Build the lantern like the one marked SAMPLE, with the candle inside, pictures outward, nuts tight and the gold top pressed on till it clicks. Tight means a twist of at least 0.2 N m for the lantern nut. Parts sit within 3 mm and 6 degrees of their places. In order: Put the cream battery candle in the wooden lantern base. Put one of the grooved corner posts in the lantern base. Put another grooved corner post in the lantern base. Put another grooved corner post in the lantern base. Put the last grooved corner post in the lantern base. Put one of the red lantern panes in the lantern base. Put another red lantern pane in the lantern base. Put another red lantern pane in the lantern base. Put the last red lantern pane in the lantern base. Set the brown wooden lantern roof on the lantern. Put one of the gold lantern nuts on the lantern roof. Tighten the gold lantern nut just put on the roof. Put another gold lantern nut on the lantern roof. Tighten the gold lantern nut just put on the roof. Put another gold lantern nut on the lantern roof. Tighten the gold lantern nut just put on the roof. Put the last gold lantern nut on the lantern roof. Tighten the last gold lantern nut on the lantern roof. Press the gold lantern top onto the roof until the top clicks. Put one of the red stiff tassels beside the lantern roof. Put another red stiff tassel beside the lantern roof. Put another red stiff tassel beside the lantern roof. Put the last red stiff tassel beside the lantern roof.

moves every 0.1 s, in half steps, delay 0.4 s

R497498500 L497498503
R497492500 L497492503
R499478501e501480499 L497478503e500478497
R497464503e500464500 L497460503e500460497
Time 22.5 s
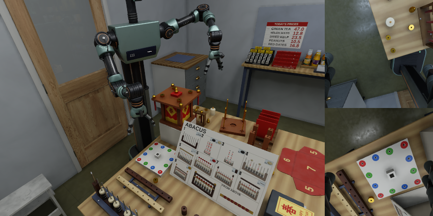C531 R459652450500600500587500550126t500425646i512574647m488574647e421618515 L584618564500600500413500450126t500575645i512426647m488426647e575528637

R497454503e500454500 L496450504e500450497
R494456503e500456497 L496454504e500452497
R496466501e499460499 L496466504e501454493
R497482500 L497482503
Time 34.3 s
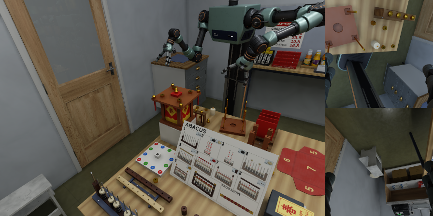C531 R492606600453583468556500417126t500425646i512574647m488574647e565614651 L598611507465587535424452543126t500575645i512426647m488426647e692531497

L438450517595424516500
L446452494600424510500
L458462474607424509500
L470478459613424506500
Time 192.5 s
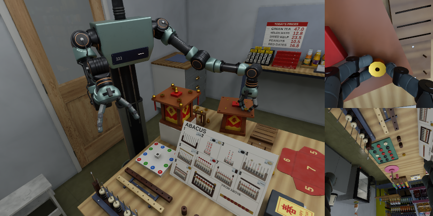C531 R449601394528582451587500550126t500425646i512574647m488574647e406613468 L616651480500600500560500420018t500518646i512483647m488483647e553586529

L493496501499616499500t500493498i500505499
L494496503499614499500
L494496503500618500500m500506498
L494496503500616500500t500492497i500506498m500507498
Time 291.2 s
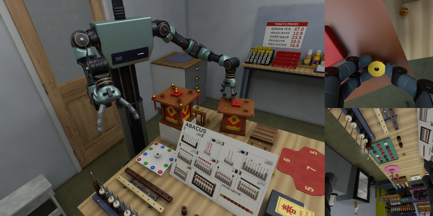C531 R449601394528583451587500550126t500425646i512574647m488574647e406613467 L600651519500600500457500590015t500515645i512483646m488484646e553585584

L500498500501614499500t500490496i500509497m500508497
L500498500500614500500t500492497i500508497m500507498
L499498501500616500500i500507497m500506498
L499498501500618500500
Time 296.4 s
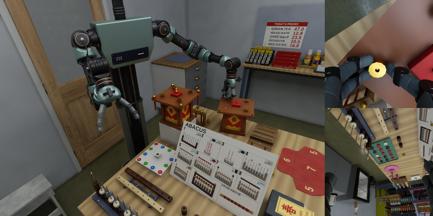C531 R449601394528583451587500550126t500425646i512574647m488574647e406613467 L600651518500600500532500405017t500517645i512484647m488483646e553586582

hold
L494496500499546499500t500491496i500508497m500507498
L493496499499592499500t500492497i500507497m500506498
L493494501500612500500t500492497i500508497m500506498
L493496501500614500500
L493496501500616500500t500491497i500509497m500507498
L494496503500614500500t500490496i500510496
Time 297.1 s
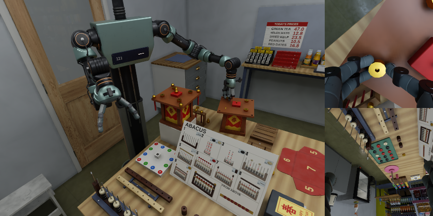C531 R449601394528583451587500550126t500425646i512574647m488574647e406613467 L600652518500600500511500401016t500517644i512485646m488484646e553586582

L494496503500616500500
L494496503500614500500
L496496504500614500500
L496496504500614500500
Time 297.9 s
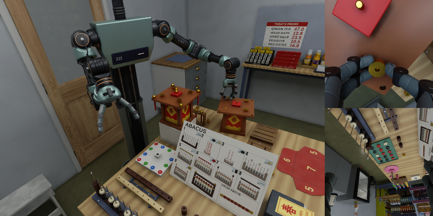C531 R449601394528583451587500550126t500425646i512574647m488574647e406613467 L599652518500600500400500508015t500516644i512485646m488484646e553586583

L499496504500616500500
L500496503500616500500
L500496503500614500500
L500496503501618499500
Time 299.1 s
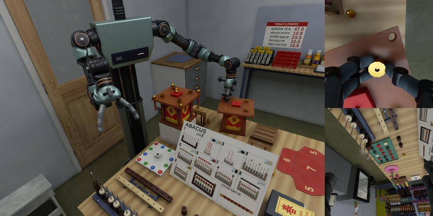C531 R449601394528583451587500550126t500425646i512574647m488574647e406613467 L600652519500600500584500554015t500516644i512485646m488484646e553586583

L496496499500616500500t500498499i500503499m500502499
L496496499500608500500t500501500i500499500m500499500
L496496499499568499500t500502500i500498500m500498500
L497496500499528499500t500503500i500497500m500497500
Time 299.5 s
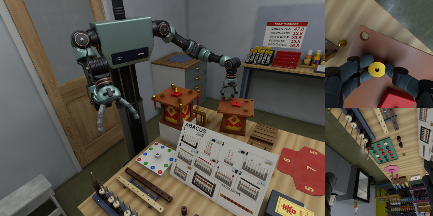C531 R449601394528583451587500550126t500425646i512574647m488574647e406613467 L600652518500600500596500473015t500516644i512485646m488484646e553586582

Lt500504500i500496500m500496500
L499496501500500500500t500505501i500494500m500494500
Lt500504501
L496498501500492500500t500503501i500497500
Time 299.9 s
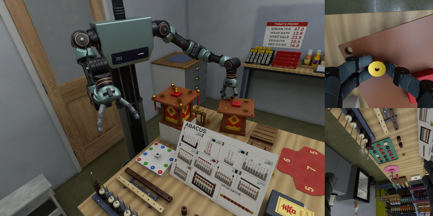C531 R449601394528583451587500550126t500425646i512574647m488574647e406613467 L600652518500600500571500429019t500518644i512482647m488482646e553586582

L496498501500454500500m500499500
L497498503500412500500
L497496503500390500500t500501500
L497496506500386500500
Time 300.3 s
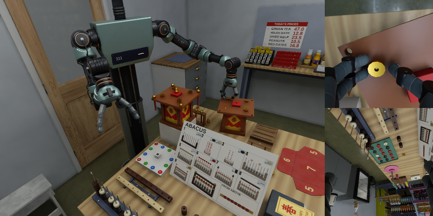C531 R449601394528583451587500550126t500425646i512574647m488574647e406613467 L601651518500600500571500429030t500523645i512477647m488476646e553586582

L497498506500384500500
L497498503500384500500
L497498503500384500500
L496496504500386500500
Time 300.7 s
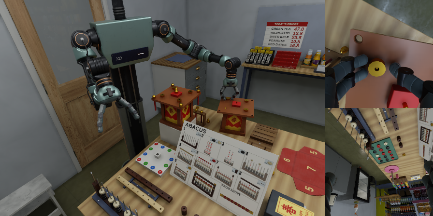C531 R449601394528583451587500550126t500425646i512574647m488574647e406613467 L601651518500600500600500493032t500525646i512476647m488476646e553586582

L494496503500384500500
L494496503500384500500
L494498503500384500500
L494498503500386500500
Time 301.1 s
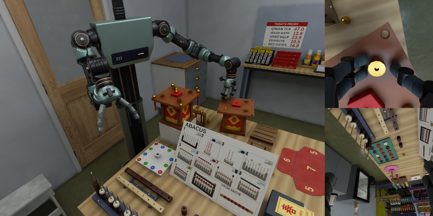C531 R449601394528583451587500550126t500425646i512574647m488574647e406613467 L601652519500600500578500562032t500525646i512476647m488476646e553586583

L493498501500382500500
L494496500500384500500
L494496500500386500500
L496496499500386500500
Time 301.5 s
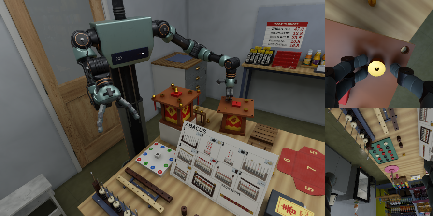C531 R449601394528583451587500550126t500425646i512574647m488574647e406613467 L600651519500600500507500600032t500525646i512476647m488476646e553585583

L496498499500384500500
L496498499500384500500
L496498499501384499500
L496496499501384499500
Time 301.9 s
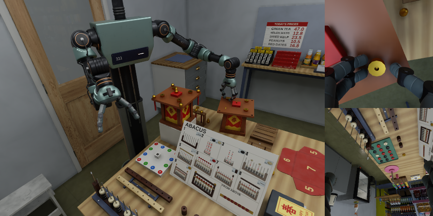C531 R449601394528583451587500550126t500425646i512574647m488574647e406613467 L599651519500600500431500572032t500525646i512476647m488476646e553585584

L497496497499386499500
L499496499499384499500
L499498499500384500500
L499498499500382500500
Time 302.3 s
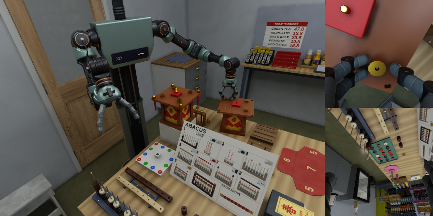C531 R449601394528583451587500550126t500425646i512574647m488574647e406613467 L599652518500600501400500498032t500525646i512476647m488476646e553586583

L499498499500382500500
L499496501499386499500t500496500i500504500m500503500
L499496501499384499500t500489500i500511500m500511500
L500496503500392500500t500494500i500505500m500505500
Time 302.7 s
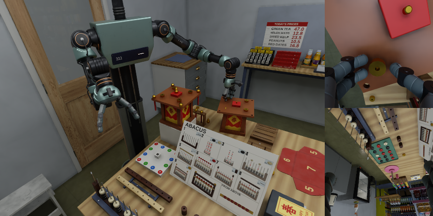C531 R449601394528583451587500550126t500425646i512574647m488574647e406613467 L600651518500600500443500418032t500525646i512476647m488476646e553586582

L499498501500430500500t500489496i500509497m500508498
L497498500500472500500t500476488i500519492m500518493
Lt500464477i500529485m500528486
Lt500464476i500530485m500529485
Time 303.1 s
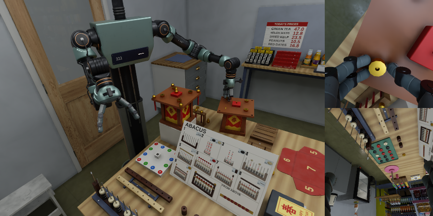C531 R449601394528583451587500550126t500425646i512574647m488574647e406613467 L600651518500600500511500401020t500519646i512482647m488481646e553586583

L496496501500508500500t500466479i500528487m500527487
L496496501500548500500t500472484i500523490m500523490
L494496503500590500500t500475486i500520491m500521491
L493496501499614499500
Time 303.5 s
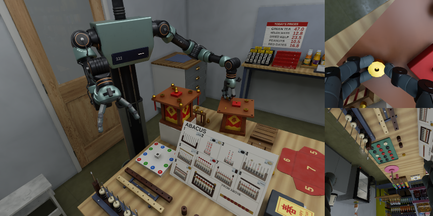C531 R450601394528583451587500550126t500425646i512574647m488574647e406613467 L600652518500600500532500405013t500514644i512485645m488485645e553586582

L494496503499618499500
L493496504500620500500t500471483i500524489m500524489
L493496504500620500500t500474486i500521491m500521491
L496496504500618500500t500471483i500524489m500524489
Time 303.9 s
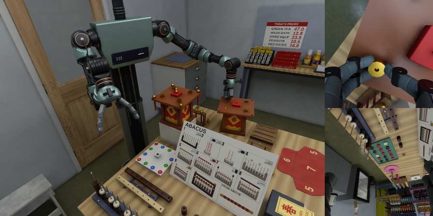C531 R449601394528583451587500550126t500425646i512574647m488574647e406613467 L600652518500600500489500401013t500515644i512485646m488485645e553587582

L496494504500622500500t500468480i500526487m500527487
L497494506500618500500t500465477i500529485m500529485
L497496506500618500500
L497494506500620500500
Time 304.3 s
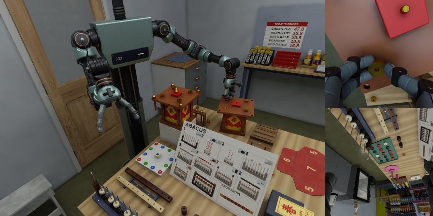C531 R449601394528583451587500550126t500425646i512574647m488574647e406613467 L599652518500600500417500444013t500515644i512485646m488485645e553586583

L499494504500622500500m500529485
L500496506500620500500
L500496506500618500500
L500496503501618499500
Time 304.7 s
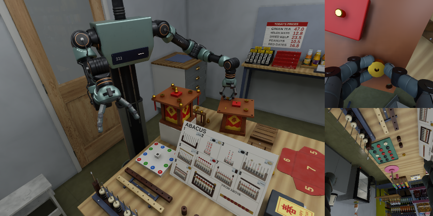C531 R449601394528583451587500550126t500425646i512574647m488574647e406613467 L599652518500600500403500525012t500514644i512485646m488485645e553586583

L500498503501620499500
L501498501500618500500
L501498501501616501500t500467479i500527486m500528486
L500498500501604499500t500472484i500523489m500524489
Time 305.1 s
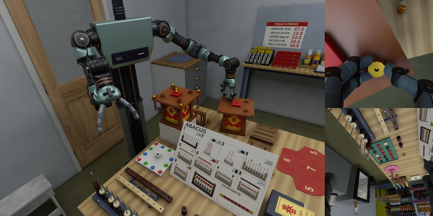C531 R449601394528583451587500550126t500425646i512574647m488574647e406613467 L599652519500600500457500590012t500514644i512485646m488485645e553585584

L500500500501588499500t500474486i500522490m500522490
L500500500500578500500t500475487i500521491m500521491
L500500500500578500500t500471484i500524489m500524489
L497500500500578500500t500468481i500527487m500526487
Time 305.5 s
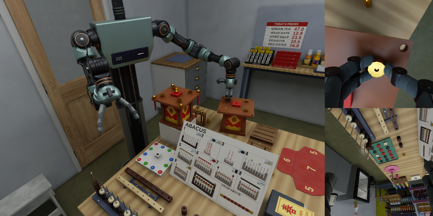C531 R449601394528582451587500550126t500425646i512574647m488574647e406613467 L600652519500600500538500592012t500514644i512485646m488485645e553585583

L497500500501576499500t500465477i500530484m500529485
L499498501500494500500m500528485
hold
hold
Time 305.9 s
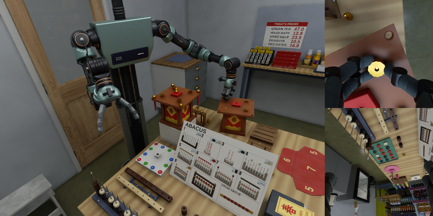C531 R449601394528583451587500550126t500425646i512574647m488574647e406613467 L600652519500600499582500557012t500515644i512485646m488486645e553586583

hold
hold
L499498501501522499500
L499500501501542499500
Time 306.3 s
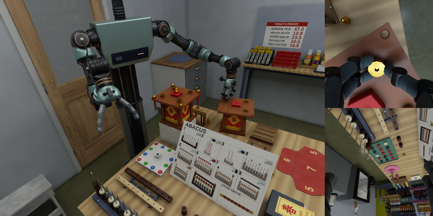C531 R449601394528582451587500550126t500425646i512574647m488574647e406613467 L600652519500600499585501553012t500514644i512485646m488485645e553586583

L499500501501540499500
L499500501500528500500
L499500501500522500500
L499500501499520499500
L499500501499516499500
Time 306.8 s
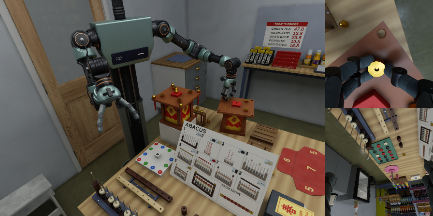C531 R449601394528583451587500550126t500425646i512574647m488574647e406613467 L601652519500600500592500540012t500514644i512485646m488486645e553586582

L497500503500512500500
L497500503501508499500
L499500501501508499500
L497500503500508500500
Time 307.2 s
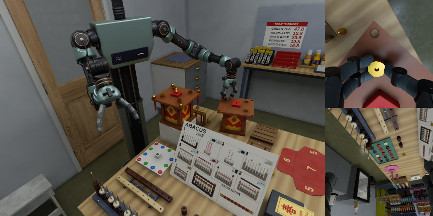C531 R449601394528582451587500550126t500425646i512574647m488574647e406613467 L601652518500600500597500522012t500514644i512485646m488486645e553586582

L497500503500508500500
L497500503500508500500
L499500501500508500500
L497500503499508499500
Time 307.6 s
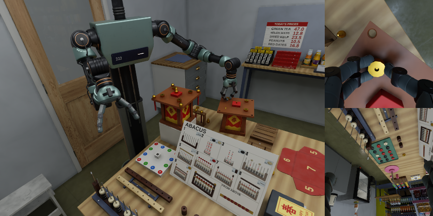C531 R449601394528583451587500550126t500425646i512574647m488574647e406613467 L601652518500600500599500517012t500514644i512485646m488486645e553586582

L497500503499508499500
L497500503500508500500
L499500501501508499500
L499500501501514499500
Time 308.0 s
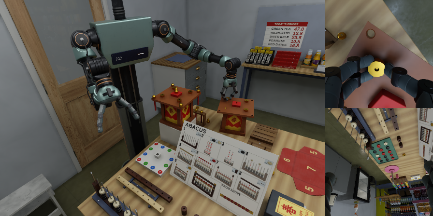C531 R449601394528583451587500550126t500425646i512574647m488574647e406613467 L601652518500600500599500513012t500514644i512485646m488486645e553586582

L497500503500518500500
L497500503500520500500
L499500501500522500500
L499500501500522500500
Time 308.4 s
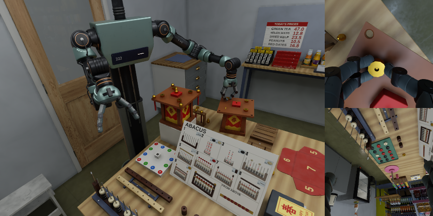C531 R449601394528583451587500550126t500425646i512574647m488574647e406613467 L601652518500600500600500509012t500514644i512485646m488486645e553586582

L497500503499520499500
L497500503499514499500
hold
Lt500466478i500532483m500527486
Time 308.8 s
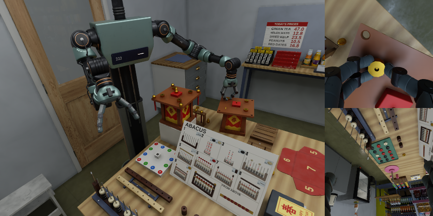C531 R449601394528583451587500550126t500425646i512574647m488574647e406613467 L601652518500600500600500496012t500514644i512485646m488486645e553586582

hold
L497498503501500499500t500473485i500525488m500521490
L497496503501486499500t500490496i500509497m500507497
L499494504500474500500t500501500i500499500m500499500
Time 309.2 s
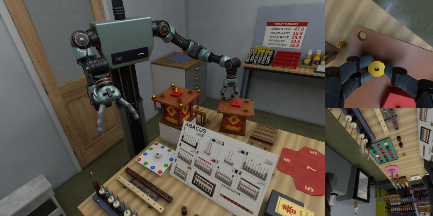C531 R449601394528583451587500550126t500425646i512574647m488574647e406613467 L601652518500600500599500488012t500514644i512484646m488486645e553586582

L499494504500480500500t500502500i500498500m500498500
Lt500503500i500497500m500498500
Lt500504500i500497500m500497500
Lt500506500i500495500m500495500
Lt500505501i500495500m500494501
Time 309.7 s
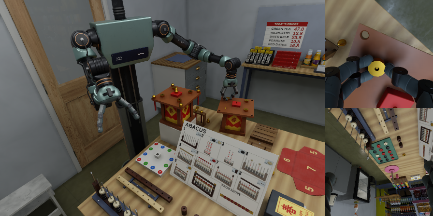C531 R449601394528583451587500550126t500425646i512574647m488574647e406613467 L601652518500600500600500498015t500516644i512483646m488485645e553586582

Lt500504501i500497500m500494501
L497492500t500504501i500498500
L494478500m500498500
L491468508501494499500i500499500
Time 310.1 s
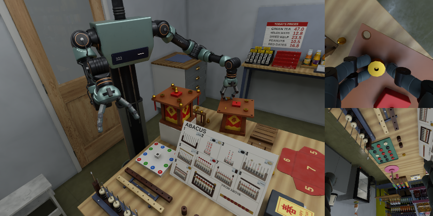C531 R449601394528582451587500550126t500425646i512574647m488574647e406613467 L601651519500600501600500501024t500520644i512479646m488480646e553586582

L483470523503480497500
L469482542507462499500
L455496562511438497500
L445516575513418499500
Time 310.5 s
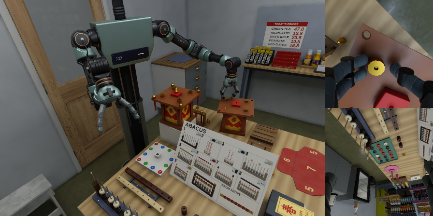C531 R449601394528583451587500550126t500425646i512574647m488574647e406613467 L601650518500600500600500501033t500525645i512476646m488475647e554585583

L442538575511406500500
L442558566508398503500
L446570556503396500500
L446576556500394497500
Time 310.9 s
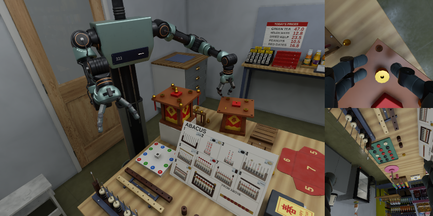C531 R449601394528582451587500550126t500425646i512574647m488574647e406613467 L595647526501600506596497527034t500526645i512475646m488475646e557573592

L443576559499394496500
L440570562497394494500
L440564565497394492500
L440556565497396492500
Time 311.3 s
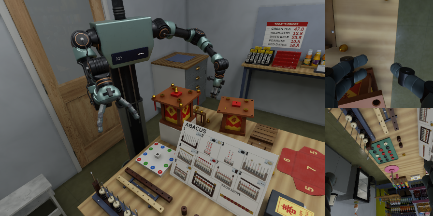C531 R449601394528583451587500550126t500425646i512574647m488574647e406613467 L584658540495599510556494583034t500526645i512475646m488475646e557563598

L440548565497400492500
L446540562499408493500
L452536556499418493500
L462532544500436494500
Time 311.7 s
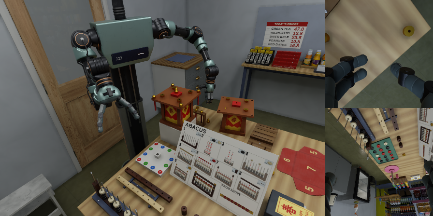C531 R449601394528582451587500550126t500425646i512574647m488574647e406613467 L572674553494600504483495598034t500526645i512475646m488475646e554561604

L472530531501456496500
L484522516501478496500
L493510504500492497500
L499502501
